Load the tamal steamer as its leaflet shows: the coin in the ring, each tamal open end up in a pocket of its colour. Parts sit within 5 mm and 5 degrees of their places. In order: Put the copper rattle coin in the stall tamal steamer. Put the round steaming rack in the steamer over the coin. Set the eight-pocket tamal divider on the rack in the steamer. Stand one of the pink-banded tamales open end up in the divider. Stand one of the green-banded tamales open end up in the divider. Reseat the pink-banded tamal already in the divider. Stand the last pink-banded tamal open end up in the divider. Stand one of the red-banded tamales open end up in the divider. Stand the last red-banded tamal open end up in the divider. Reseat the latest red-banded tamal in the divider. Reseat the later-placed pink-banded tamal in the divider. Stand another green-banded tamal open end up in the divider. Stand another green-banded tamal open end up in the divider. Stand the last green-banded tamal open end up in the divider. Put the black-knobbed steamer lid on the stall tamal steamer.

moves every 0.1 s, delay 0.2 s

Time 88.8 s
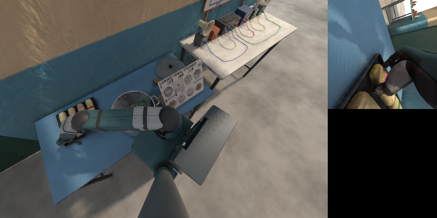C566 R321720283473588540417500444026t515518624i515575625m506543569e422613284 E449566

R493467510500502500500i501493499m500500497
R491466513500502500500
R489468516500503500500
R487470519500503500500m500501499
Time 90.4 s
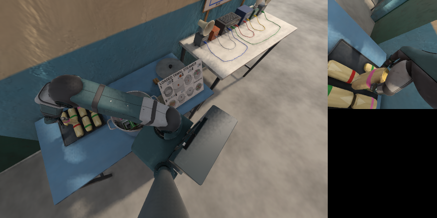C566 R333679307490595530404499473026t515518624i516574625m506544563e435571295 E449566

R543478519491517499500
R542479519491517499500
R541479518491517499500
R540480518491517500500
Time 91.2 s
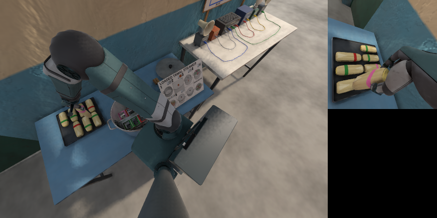C566 R370660321500600503403499524026t516518624i515574625m506544563e460546300 E449566

R539481517492518503500
R538482517493518503500
R538482517493517504500
R538482516494517504500
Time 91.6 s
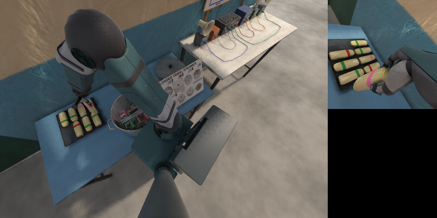C566 R386652327495600492412499547026t516518624i515574625m506544563e474538299 E449566

R538481516494517504500
R538481516494518505500
R537482516495518505500
R536484515495516505500
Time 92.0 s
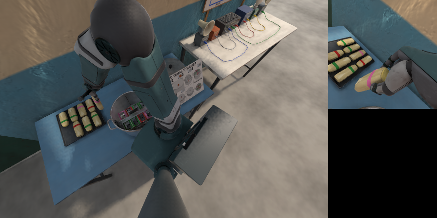C566 R400646332487598486424499565026t516518624i515574625m506544563e489532296 E449566

R530486512496514504500
R523489510497510503500
R512494507499506502500
R504498503
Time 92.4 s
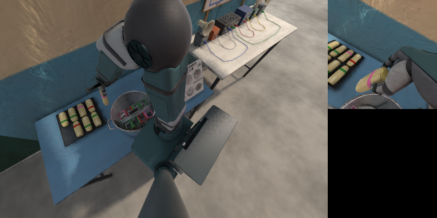C566 R415638338474595482444500583025t516518624i515574625m506544563e502530290 E449566

hold
R501500501500500499500
hold
Rt499508499
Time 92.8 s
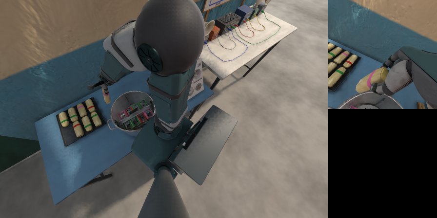C566 R418636340471594483448500586025t516518624i515574625m506544563e505530288 E449566

B499500500
B493500495
B480500485
B465501473
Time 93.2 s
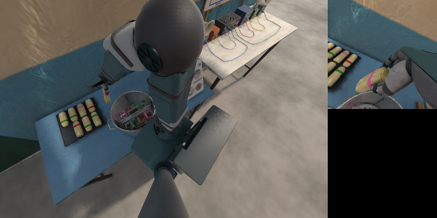C566 R418636340472594483448500586025t515518624i515574625m506544563e505530288 E449566

B453502464
R502498499 B444502458
B438503455
B437503453
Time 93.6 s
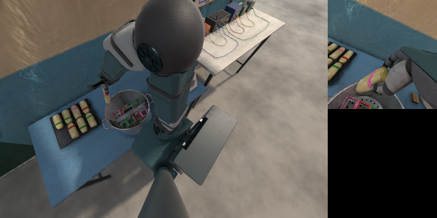C566 R418636340472594483448500586025t514519624i515574625m506544563e505530288 E449566

B440503456
Rt502508499 B446502462
B455502469
B468501478
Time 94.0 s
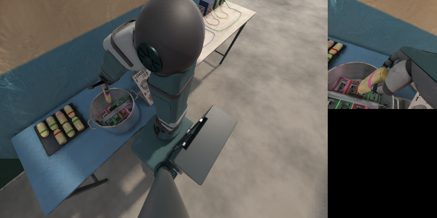C566 R418636340472594483448500586025t514519624i515574625m506544563e505530288 E449566

B484501489
R497501501
hold
hold
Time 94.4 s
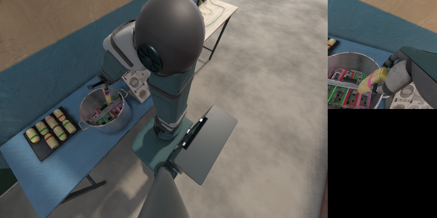C566 R418636340472594483448500586025t515518624i515574625m506544563e504530288 E449566

hold
B500500500 E503500
E520500
E550500
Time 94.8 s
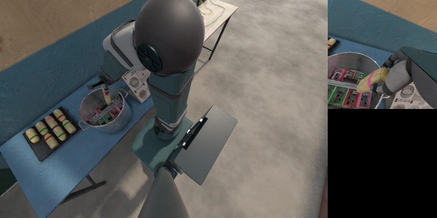C566 R418636340472594483448500586025t515519624i515574625m506544563e505530288 E449566

E585500
E615500
E632500
E633500
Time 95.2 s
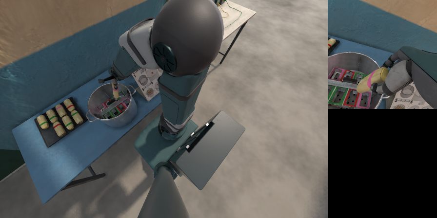C566 R430636348470594486458500591025t515519624i515574625m506544563e511530287 E456566

E619500
E590500
hold
hold
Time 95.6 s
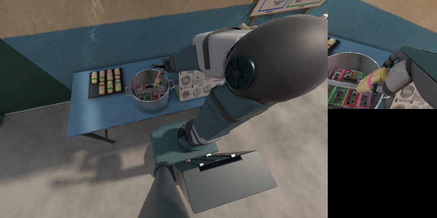C566 R507636370467594505516500599025t515519624i515574625m506544563e540530274 E490566

hold
hold
hold
hold
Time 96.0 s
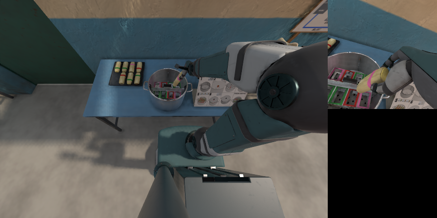C566 R532636367469594511534500594025t515519624i515574625m506544563e546530266 E500566

hold
R500502503501504503500
R500504507503508507500
R500506511505510510500
R500508512506511511500
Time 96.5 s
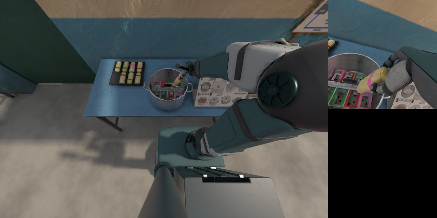C566 R532637367468594512536500593025t515519624i515574625m506544563e546530267 E500566

R500509513507512512500
R500509513507511512500
R500508509
R500507503500500500500
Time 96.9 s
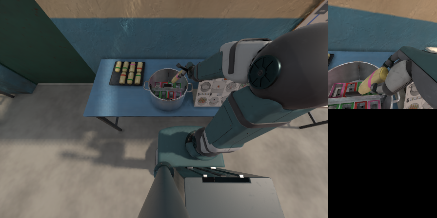C566 R531640373455585527552500586025t515519624i515574625m506544563e546530274 E500566

R501505497497495494500
R501504493495491490500
R501503492494488488500
R501503492494487487500
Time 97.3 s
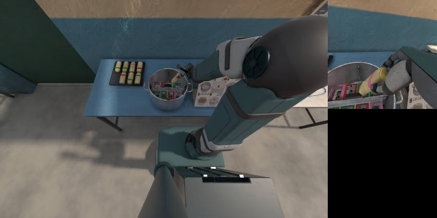C566 R531643374456586526551500586025t515519624i515574625m506544563e546531279 E500566

R501503492494487488500
R500504492495487488500
R500505492496486488500
R500510493497486489500
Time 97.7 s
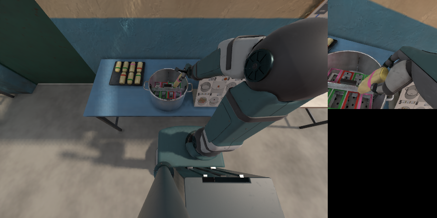C566 R532645371468594513536500593025t515519624i515574625m506544563e546531277 E500566

R499522495498487490500
R499533497498487491500
R499534499499490493500
R499527500500493495500
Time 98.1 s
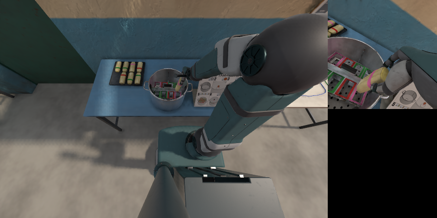C566 R533652367483599503514500599025t515519624i515574625m506544563e545531281 E500566

R499516499
R500507500500499499500
R500501500
hold
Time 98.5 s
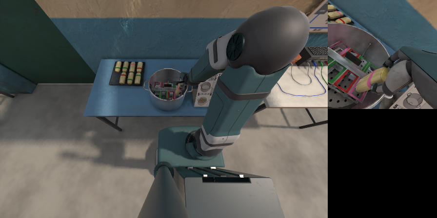C566 R533662367490599501505500600025t515519624i515574625m506544563e544534292 E500566

hold
R500483500500503503500
R500467500500507505500
R501461501501511508500
R501466502502514510500
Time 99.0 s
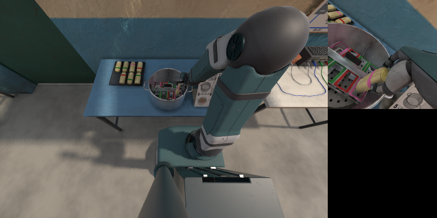C566 R533660367488599501507500600025t515519624i515574625m506544563e544534289 E500566

R501477506502515512500
R501488507503515512500
R501494508504515512500
R500496508505514513500
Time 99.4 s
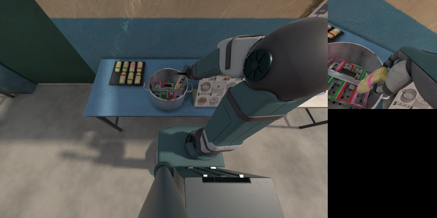C566 R532646368475597507525500597025t515519624i515574625m506544563e546531277 E500566

R500496508506514513500
R500496507507513513500
R500496507507512513500
R500496508507511512500
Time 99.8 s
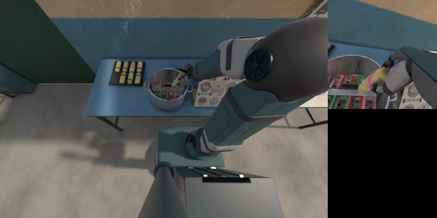C566 R532644372461590520545500589025t515519624i515574625m506544563e546531278 E500566

hold
R501500500501500500500
R500502495497494494500
R500503492494490489500
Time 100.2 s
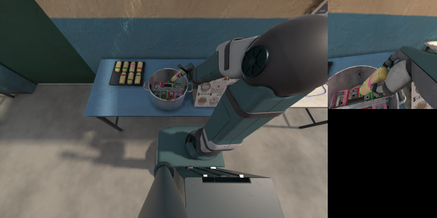C566 R532642376451581534557501582025t515519624i515574625m506544563e546531280 E500566

R500503492492488487500
R500503492493487487500
R500503492494486487500
R500504492495486488500
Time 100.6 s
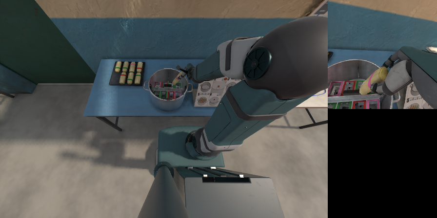C566 R532644373459589522547500588025t515519624i515574625m506544563e546531278 E500566

R499505493496485488500
R499509494496485488500
R499520495497485489500
R499531497498486490500t500507499
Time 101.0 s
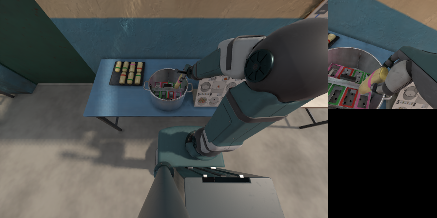C566 R533646369473596508528500596025t515519624i515574625m506544563e546531277 E500566

R499534498499489492500
R499529500499492495500
R499518500500496497500
R499507500500498499500
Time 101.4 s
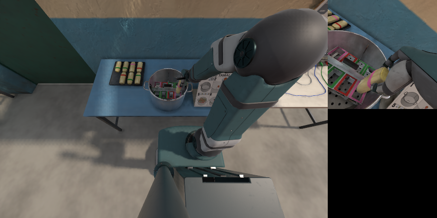C566 R533655367486599501511500599025t515518624i515574625m506544563e545533287 E500566

hold
hold
R500500500
hold
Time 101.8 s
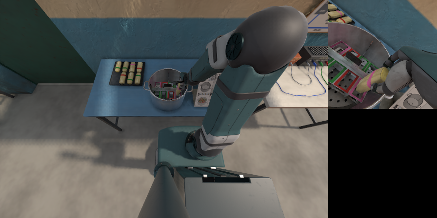C566 R533662367490599500505500600025t515518624i515574625m506544563e544535292 E500566

R501501500
R502505499
R504510499501501500500
R505512500
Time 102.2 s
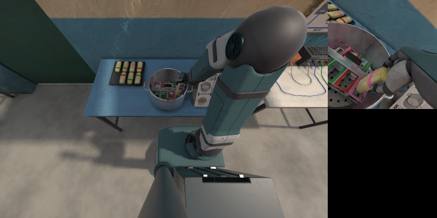C566 R533662367490599500505500600025t515518624i515574625m506544563e544535292 E500566

R505513500500502500500
R503515500
R501518500
R500519501
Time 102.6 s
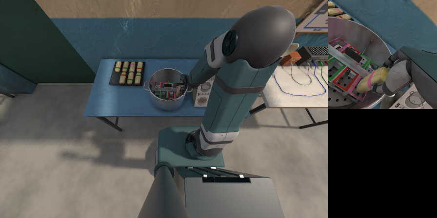C566 R534667367490599501507500600025t515518624i515574625m506544563e544537297 E500566

R500519500
R501519500
R501520500
R500519500
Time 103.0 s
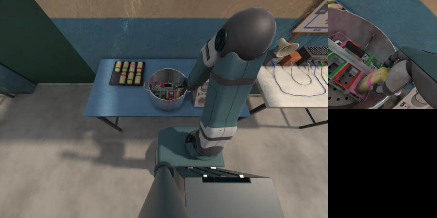C566 R534675367490599501507500600025t515518624i515574625m506544563e544541306 E500566

R500517500
R500514500
R500512500
R500506500
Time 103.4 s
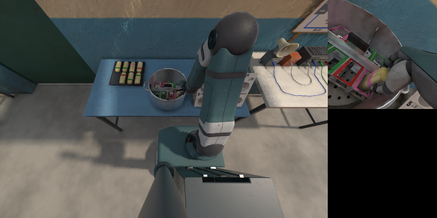C566 R535682367490599501507500600025t515518624i515574625m506544563e543546314 E500566

hold
hold
R500502500500500500500
hold
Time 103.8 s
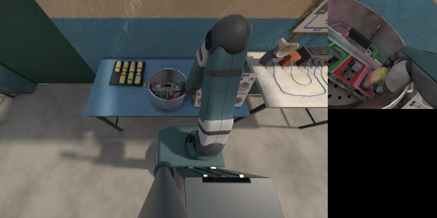C566 R535686367490599501507500600025t515518624i515574625m506544563e543548317 E500566

Rt500505499i501494499
R500502499t500502500i500498500
R500503499t500499500i500501500
Rt500497500i500504500
Rt500496500i500504500
R500500500i500503500
Ri500502500m500500502
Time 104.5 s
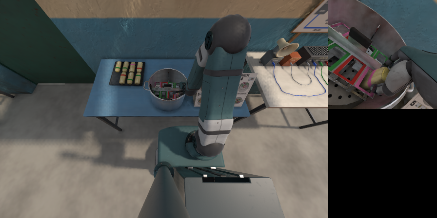C566 R535686367490599501507500600028t515517624i515575625m506544563e543549317 E500566

Ri500502500m500499506
Rm500498507
Rm500499507
R500498500t500498500i500503500m500500505
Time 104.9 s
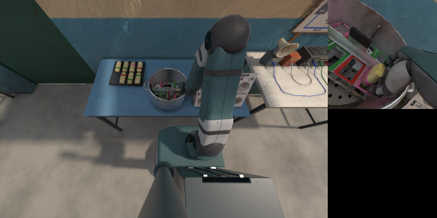C566 R535686367490599501507500600033t515514624i515579625m506544564e543549317 E500566

R500487500
R500475500m500501502
R499467499
R496466499500498499500
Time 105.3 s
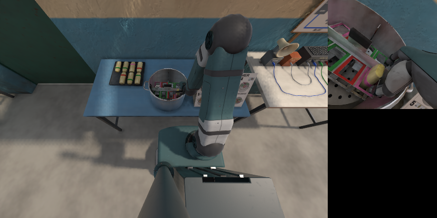C566 R535684367490599501507500600035t515512624i515582625m506543573e543547315 E500566

R484471498500492497500
R472479496499486495500
R465487495500482494500
R463492495501481494500
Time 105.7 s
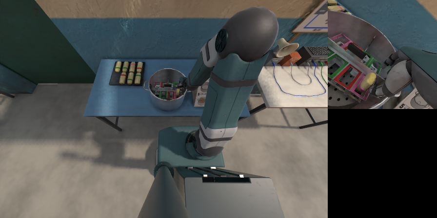C566 R532671367491600501502499600036t514512624i515582625m506544574e543539302 E500566

R462495494501481494500
R462496493501482494500
R462497493502482495500
R462498493502482495500
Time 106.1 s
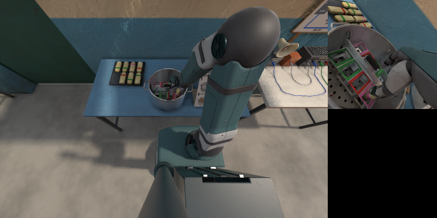C566 R520667365499600500479500598036t514512624i515582625m506544574e539537297 E500566

R461499493503481495500
R460500492503481495500
R460500492503481495500
R460500492504481495500
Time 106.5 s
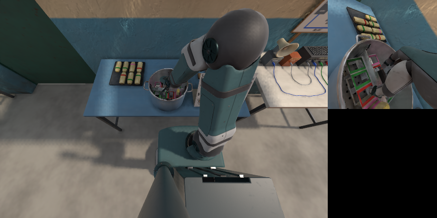C566 R504666362508600505451500587036t514512624i515582625m506544574e533537296 E500566

R460500491505482496500
R460500491505482496500
R459500490505482496500
R457500490506482496500
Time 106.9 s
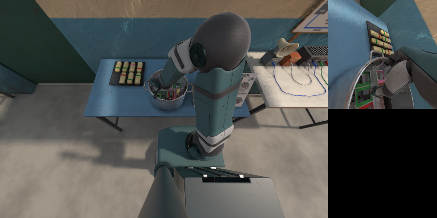C566 R488666360514598514429500571036t514512624i515582625m506544574e527538296 E500566

R457501490506482497500
R456500490507482497500
R454500490507482497500
R453500489507482497500
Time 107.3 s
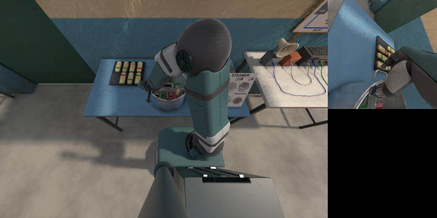C566 R471666357515596525413500550036t514512624i515582625m506544574e521540296 E500566

R452501488508482498500
R450502488509482499500
R449504488509483499500
R447506488509483500500
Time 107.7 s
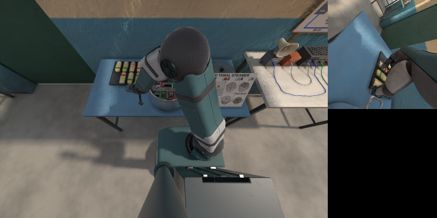C566 R455666354512592537404501528036t514512624i515582625m506544574e512544295 E500566

R446511488510484500500
R447518488510485501500
R452528489509487501500
R460535490507489501500
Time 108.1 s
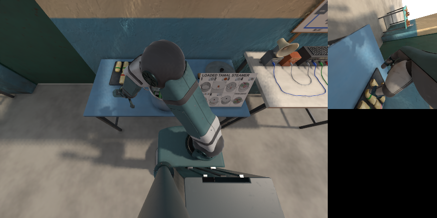C566 R430668350501585552400500501036t514512624i515582625m506544574e501550296 E500566

R475536493504493501500
R488531496502497501500
R496518497
R499506498
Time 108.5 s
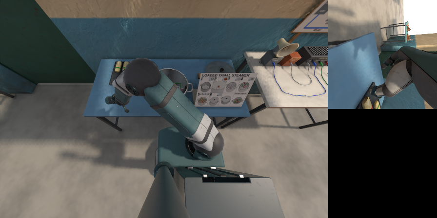C566 R414681347492579560401501485036t515512624i515582625m506544574e488563298 E500566

hold
hold
hold
B506500498
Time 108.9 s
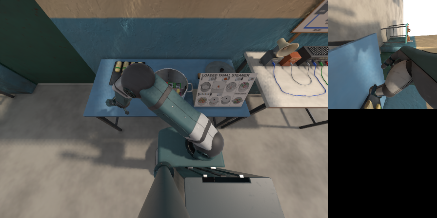C566 R413686347491579561401500485036t515512624i515582625m506544574e486567299 E500566

B518500494
B531500488
B542499484
B551499480
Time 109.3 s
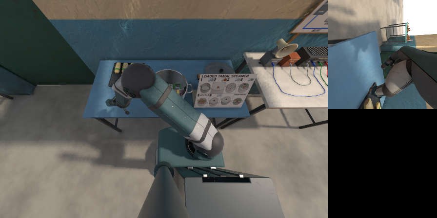C566 R413686347491579561401500485036t515512624i515582625m506544574e486567298 E500566

B559499479
B565499477
R501501502 B568498475
B567498475
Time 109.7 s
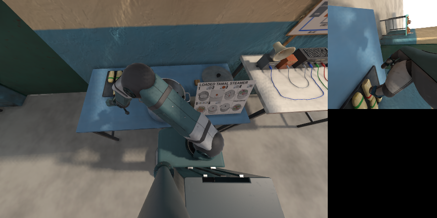C566 R413686347491579561401500485036t515512624i515582625m506544574e485567296 E500566

B564499477
R500499499 B558499480
B550499481
R500499499 B540499485
